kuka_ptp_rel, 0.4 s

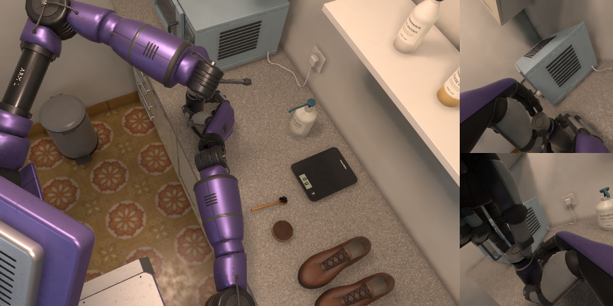R joints 77 -14 -84 63 42 -27 103, 740 543 87, -20 86 -47, 97 23 0, 65, tips 26 33 218, 42 125 219, 11 124 219, -17 71 102, -38 71 93. L joints 126 48 -116 106 75 -113 127, 737 544 206, 2 14 -99, -17 -98 -14, 54, tips 27 -39 217, 42 -119 219, 11 -121 219, -18 -75 98, -39 -74 89. Torso joints 417. Camera 380 -246 1344, 27 38 -88, 90 -43 8

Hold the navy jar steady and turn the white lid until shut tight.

R: PTP_REL {A1 0.06, A2 -0.01, A3 0.01, A4 0.00, A5 0.04, A6 -0.03, A7 -0.01}
R: GRIP(50.1)
R: SET_ring({ring_x 0.5, ring_y 1.6, ring_z -3.2})
R: SET_little({little_x -1.0, little_y 1.4, little_z -3.5})
L: PTP_REL {A1 2.30, A2 -0.62, A3 -4.06, A4 0.59, A5 1.45, A6 3.03, A7 1.38}
L: GRIP(39.3)
